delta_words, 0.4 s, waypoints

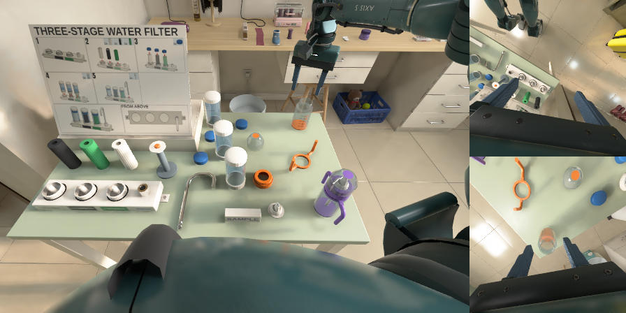R 216 345 566, 0 100 -2, -91 1 41, 60. L -405 101 95, 0 100 0, -95 0 -32, 110. Base. Head -19 50. Camera 519, 0 76 65, 100 0 0

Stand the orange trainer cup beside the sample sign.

R right 25 down 28 away 24 cw 3 L right 0
